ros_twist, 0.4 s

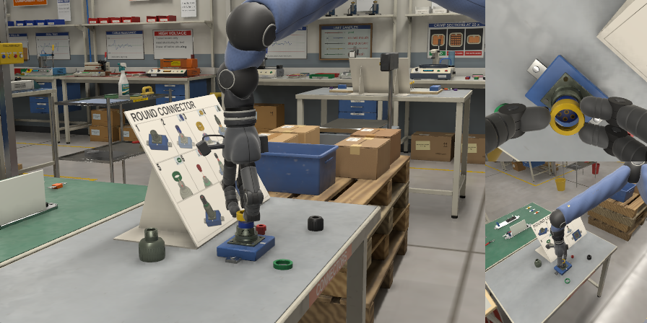R 703 37 918, -5 -1 -100, 72 -69 -3, 28, tips 0 -27 159, 15 23 159, -15 24 160. Camera 80 1022 1246, 53 -83 -19, -84 -54 -2

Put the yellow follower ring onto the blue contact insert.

twist: {linear: {x: -0.001, y: 0.001, z: -0.019}, angular: {x: 0.00, y: 0.02, z: 0.00}}
gripper: {position: 0.014}
thumb: {thumb_x: 0.000, thumb_y: 0.000, thumb_z: 0.000}
index: {index_x: 0.000, index_y: 0.000, index_z: 0.000}
middle: {middle_x: 0.000, middle_y: 0.000, middle_z: 0.000}
